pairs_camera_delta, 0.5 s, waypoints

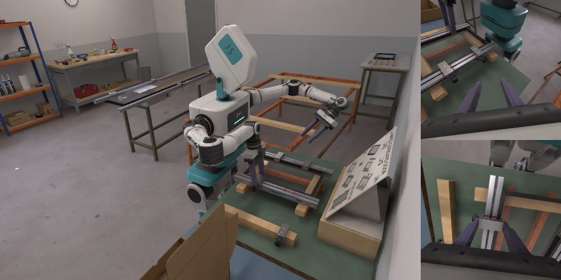R 229 183 1251, 19 91 37, 57 -41 71, 67. L 538 -13 1486, -64 71 29, -30 -58 76, 56. Base. Camera 880, -5 -88 -47

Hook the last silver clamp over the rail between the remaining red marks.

R: position x=+0 y=-7 z=-3 rotation rx=+0.0 ry=+0.0 rz=-0.1 grip=+15 | L: position x=+0 y=+0 z=+0 | base forward=+0 left=+0 turn_left=+0.0
